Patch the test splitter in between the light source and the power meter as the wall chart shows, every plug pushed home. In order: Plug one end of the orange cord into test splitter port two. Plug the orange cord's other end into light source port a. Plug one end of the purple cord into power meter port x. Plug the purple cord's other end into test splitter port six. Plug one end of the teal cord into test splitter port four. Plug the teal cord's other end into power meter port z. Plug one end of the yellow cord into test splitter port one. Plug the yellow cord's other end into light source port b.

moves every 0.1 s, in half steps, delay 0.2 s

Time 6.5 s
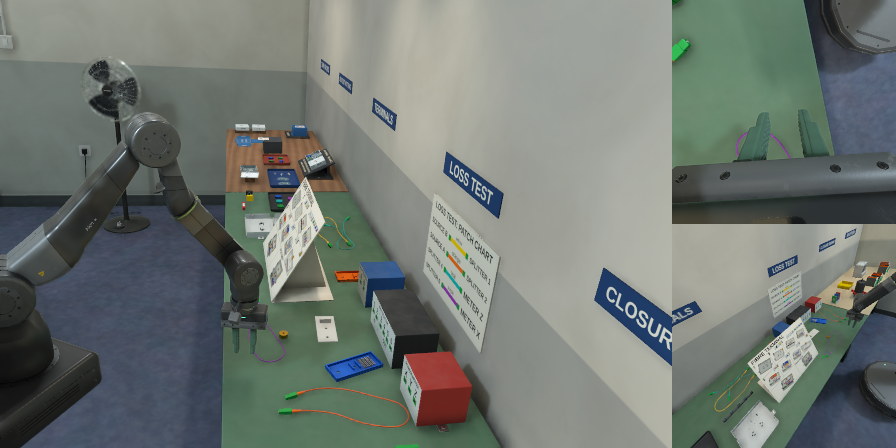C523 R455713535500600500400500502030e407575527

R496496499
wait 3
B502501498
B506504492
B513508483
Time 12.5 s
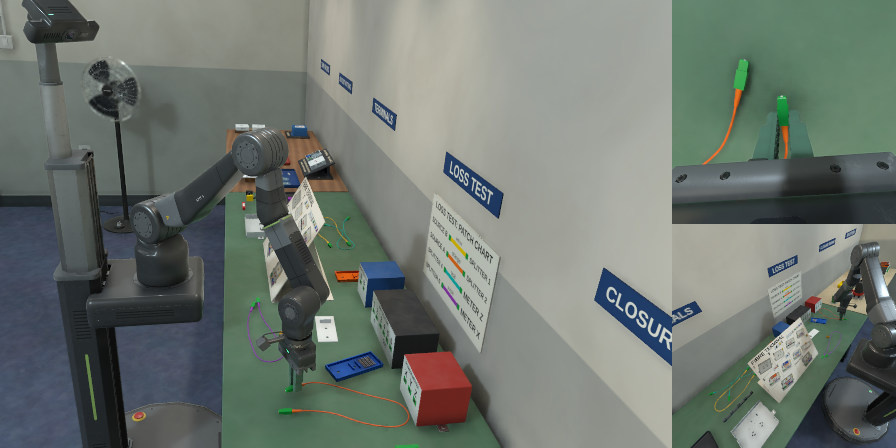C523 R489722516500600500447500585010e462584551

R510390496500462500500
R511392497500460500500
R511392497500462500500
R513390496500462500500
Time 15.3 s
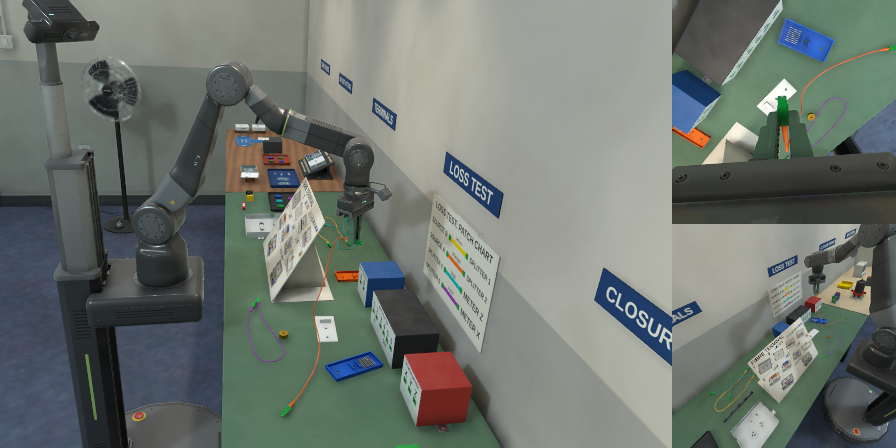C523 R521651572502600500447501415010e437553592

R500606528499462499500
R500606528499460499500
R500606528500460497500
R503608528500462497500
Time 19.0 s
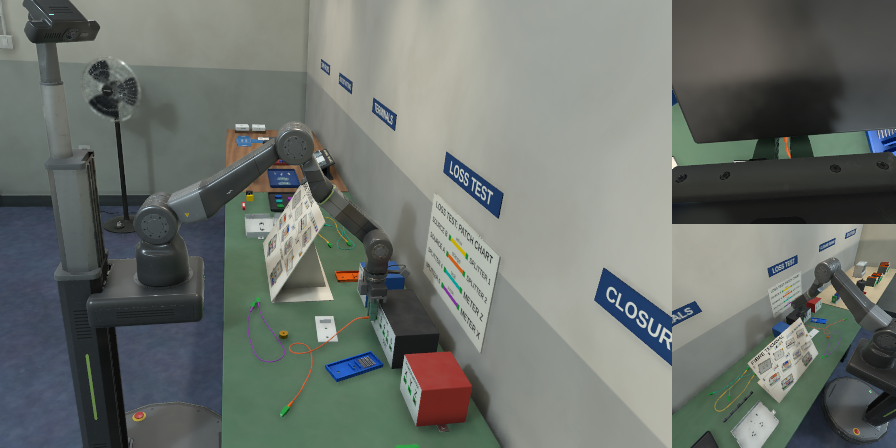C523 R540719591501600500518500402010e478592602

hold
hold
hold
hold
R497496500
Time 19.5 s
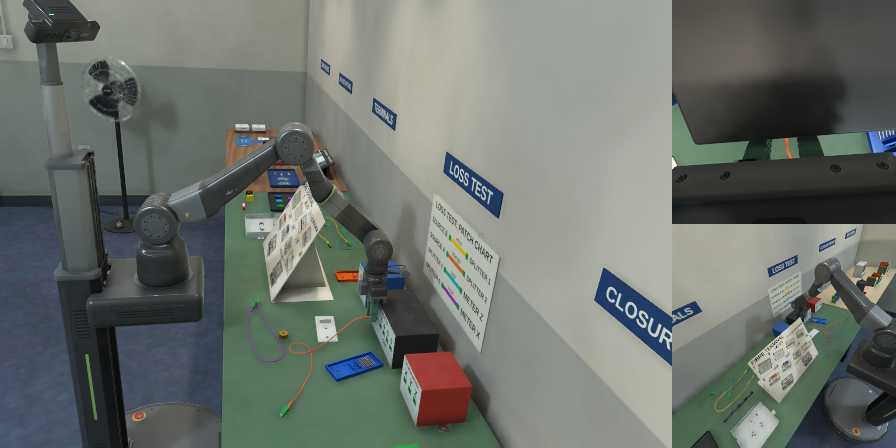C523 R540719591501600500518500402023e478592602

hold
R497498500
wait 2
R482482490
R464466479500502500507
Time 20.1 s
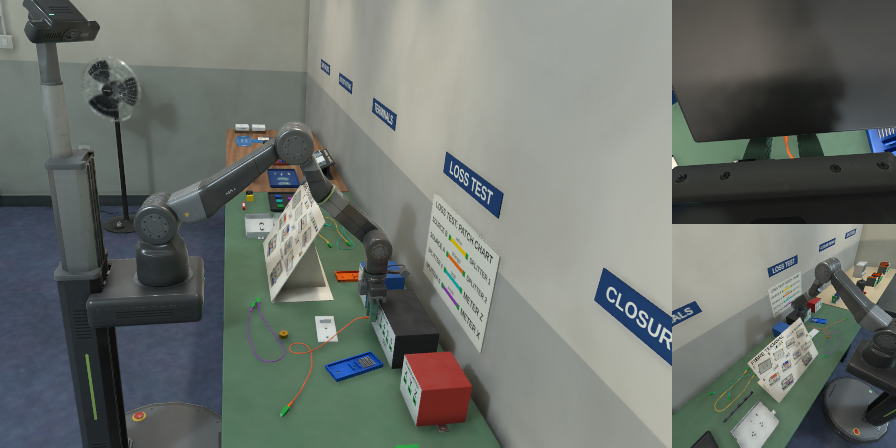C523 R540719591501600500518500402023e478592602

R451464458500512500500
R450476443500526500500
R458486440500534500500
R464490448500538500500
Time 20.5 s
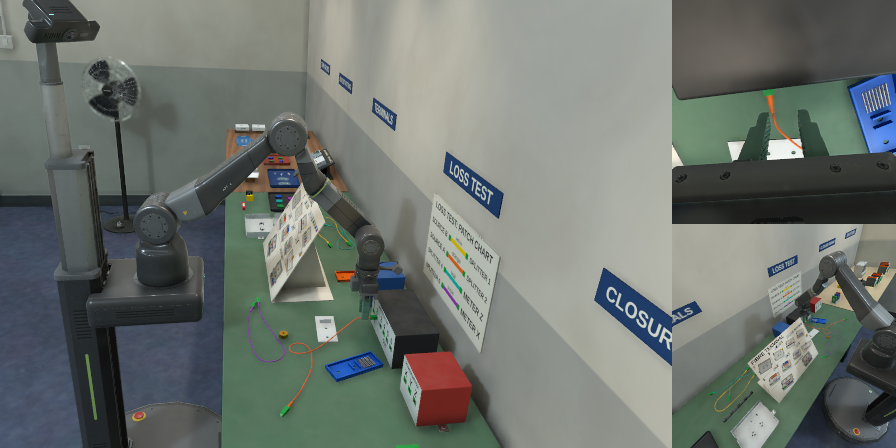C523 R533713584501600500512500401030e474585599

R467494451500540500500
R467496451500540500500
R468496449500538500500
R468498449499538501500
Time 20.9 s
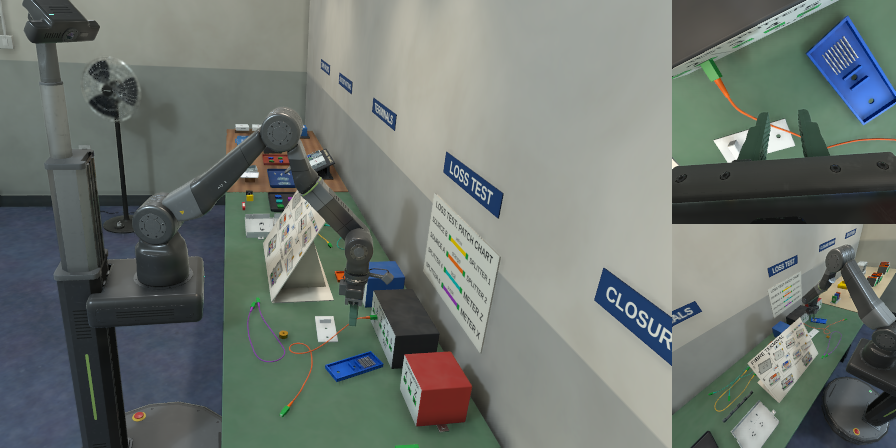C523 R525711573501600500483500401030e470580592

R471498449499540501500
R470498451500540500500
R468498449500538500500
R468498449500538500500
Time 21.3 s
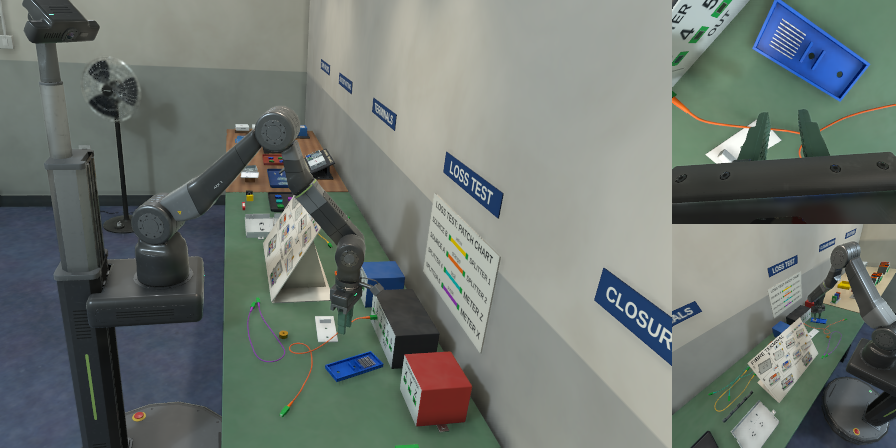C523 R519711562500600500455500411030e468578585

R470498451500538500500
R470498451500540500500
R470498451500540500500
R470498451500538500500
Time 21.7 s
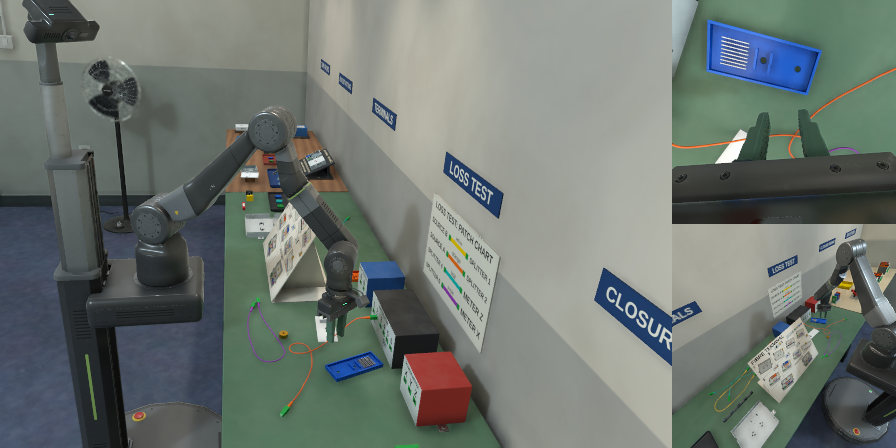C523 R512711550500600500431500428030e466577578

R470498451500538500500
R468498449500538500500
R468498449499540501500
R470498451499540501500
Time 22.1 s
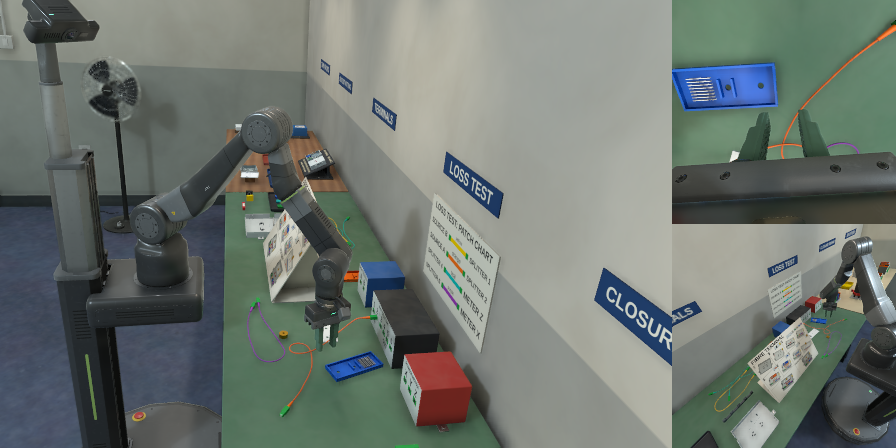C523 R506711539500600500413500451030e463576571

R470500451499538499500
R470500451499538499500
R468502449500540500500
R470504451500540500500
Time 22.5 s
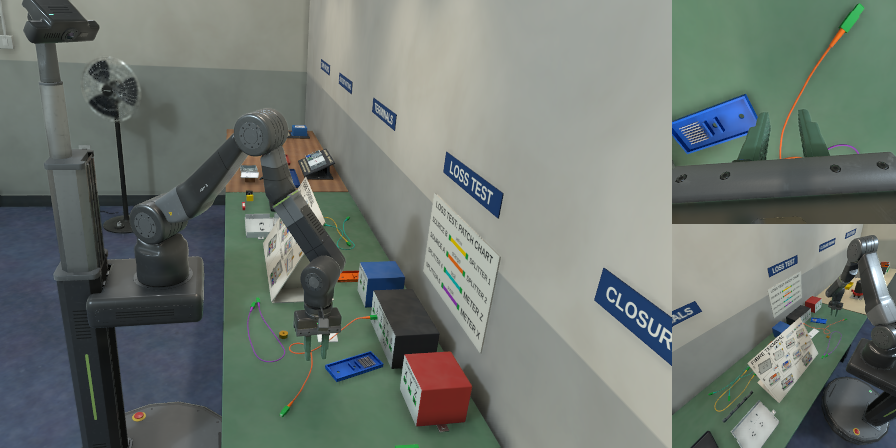C523 R500711528500600500402500479030e460576564

R470504451500538500500
R470506451500538500500
R470510451499538501500
R471514452499538501500
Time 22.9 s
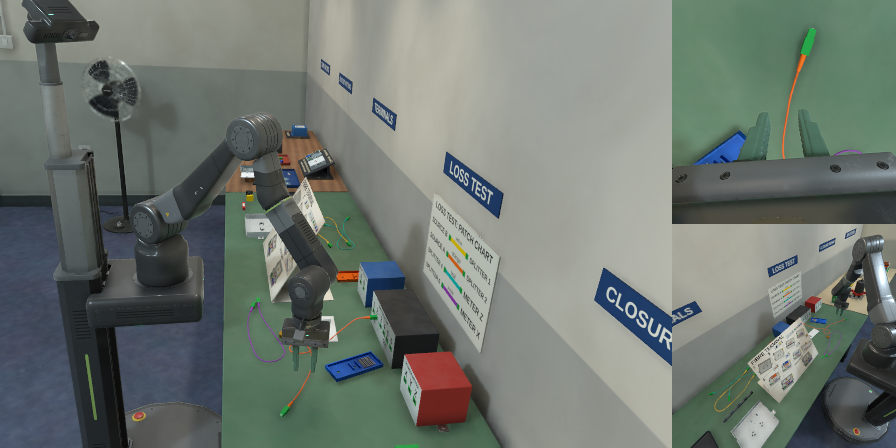C523 R493712517500600500400500508030e458577556

R473518456499536499500
R476522462499530499500
R480524469500520500500
R484522476500512500500
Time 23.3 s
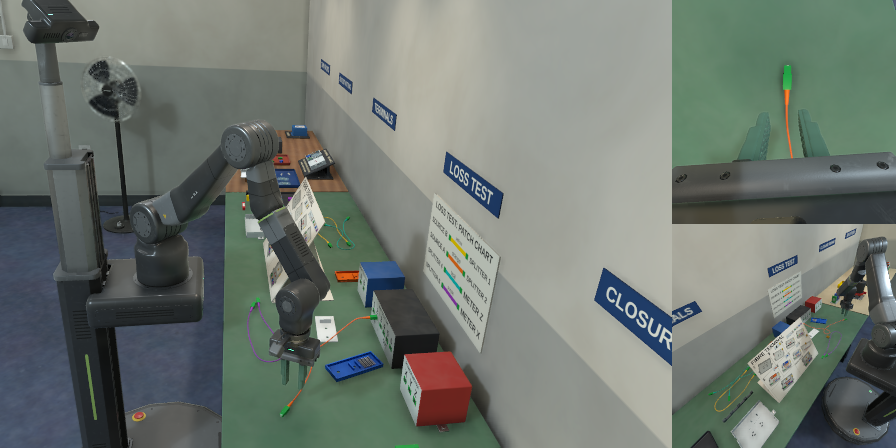C523 R487716507500600500406500535030e456580549

R490514487
hold
hold
R497522503500500500492
